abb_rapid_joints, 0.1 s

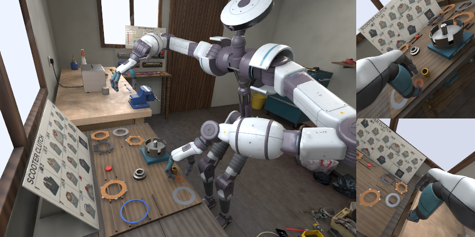R joints 145 82 -122 129 -115 63 -126, 600 -367 287, 0 1 -100, 100 0 0, 86, tips 22 5 153, 30 111 155, 6 112 154. L joints 88 67 -96 131 30 -54 62, 547 194 49, 0 0 -100, -93 36 0, 44, tips 21 -26 153, 30 -90 155, 6 -90 154. Torso joints 484. Base. Camera 953 734 647, -51 -74 -44, -84 53 8
T_ROB_R: MoveAbsJ [145.2,81.9,-122.2,129.1,-115.3,62.7,-126.0], vmax, fine, tool0;
T_ROB_R: g_MoveTo 86.0;
T_ROB_R: Set_thumb [21.7,4.9,153.3];
T_ROB_R: Set_index [29.9,110.9,154.8];
T_ROB_R: Set_middle [5.8,111.7,154.4];
T_ROB_L: MoveAbsJ [88.2,66.9,-95.8,131.2,30.1,-53.6,62.2], vmax, fine, tool0;
T_ROB_L: g_MoveTo 44.3;
T_ROB_L: Set_thumb [21.3,-25.7,153.0];
T_ROB_L: Set_index [29.8,-90.4,154.7];
T_ROB_L: Set_middle [5.8,-90.4,154.4];
Set_torso [483.7];
Set_base [0.0,0.0,0.0];

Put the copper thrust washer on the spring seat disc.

T_ROB_R: g_MoveTo 86.2;
T_ROB_R: Set_thumb [21.8,4.9,153.2];
T_ROB_R: Set_index [29.9,110.6,154.7];
T_ROB_R: Set_middle [5.8,112.0,154.3];
T_ROB_L: MoveAbsJ [87.0,66.6,-95.9,130.6,28.6,-53.0,62.7], vmax, fine, tool0;
T_ROB_L: g_MoveTo 44.0;
T_ROB_L: Set_thumb [21.4,-25.6,153.0];
T_ROB_L: Set_index [29.8,-90.3,154.2];
T_ROB_L: Set_middle [5.8,-90.7,154.4];
Set_base [0.0,-0.1,0.0];
